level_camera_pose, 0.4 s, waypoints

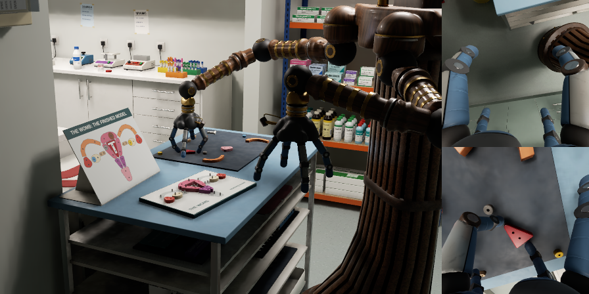R -144 746 2456, 0 100 0, -100 0 10, 73, tips 0 -47 179, 146 0 158, 0 46 179, -146 0 157. L 220 540 1536, 0 100 0, -16 0 99, 195, tips 0 110 179, 110 0 179, 0 -110 179, -110 0 179. Base. Camera 774, 0 29 96, 100 -1 0
R464686864500600500400500510073t500500500i500500500m500500500r500500500 L555635634500600500484500599195t500500500i500500500m500500500r500500500 B500500500

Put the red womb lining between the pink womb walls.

R464687864500600500400500510070t500503500i500500501m500498500
